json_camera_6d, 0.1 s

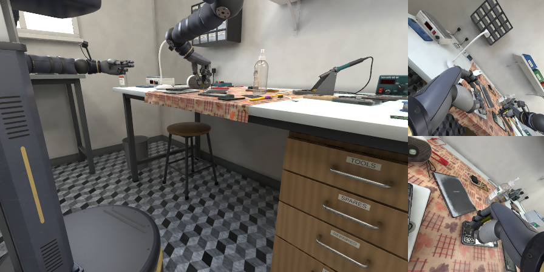R -5 -249 952, 15 92 35, 87 -29 40, 3, tips 15 37 124, 24 57 126, 6 53 125, -10 43 57, -22 42 52. L -382 -367 1049, 97 7 -23, -24 28 -93, 35, tips 15 -22 124, 24 -72 125, 6 -72 125, -10 -40 66, -22 -39 59. Base. Camera 856, 0 -96 -29
{"right": {"position": [-0.005, -0.249, 0.952], "rotation": [-0.469, -0.250, 0.847, 0.871, -0.292, 0.396], "gripper": 0.003, "thumb": [0.015, 0.037, 0.124], "index": [0.024, 0.057, 0.126], "middle": [0.006, 0.053, 0.125], "ring": [-0.010, 0.043, 0.057], "little": [-0.022, 0.042, 0.052]}, "left": {"position": [-0.382, -0.367, 1.049], "rotation": [-0.002, -0.956, -0.292, -0.243, 0.284, -0.928], "gripper": 0.035, "thumb": [0.015, -0.022, 0.124], "index": [0.024, -0.072, 0.125], "middle": [0.006, -0.072, 0.125], "ring": [-0.010, -0.040, 0.066], "little": [-0.022, -0.039, 0.059]}, "base": [0.000, 0.000, 0.000]}

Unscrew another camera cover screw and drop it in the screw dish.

{"right": {"position": [-0.005, -0.248, 0.952], "rotation": [-0.469, -0.249, 0.847, 0.871, -0.290, 0.397], "gripper": 0.000, "thumb": [0.016, 0.040, 0.123], "index": [0.023, 0.052, 0.124], "middle": [0.007, 0.053, 0.125], "ring": [-0.010, 0.042, 0.059], "little": [-0.021, 0.041, 0.054]}, "left": {"position": [-0.382, -0.367, 1.049], "rotation": [-0.001, -0.956, -0.292, -0.243, 0.283, -0.928], "gripper": 0.035, "thumb": [0.016, -0.022, 0.124], "index": [0.024, -0.071, 0.125], "middle": [0.006, -0.072, 0.125], "ring": [-0.010, -0.040, 0.066], "little": [-0.021, -0.039, 0.059]}, "base": [0.000, 0.000, 0.001]}
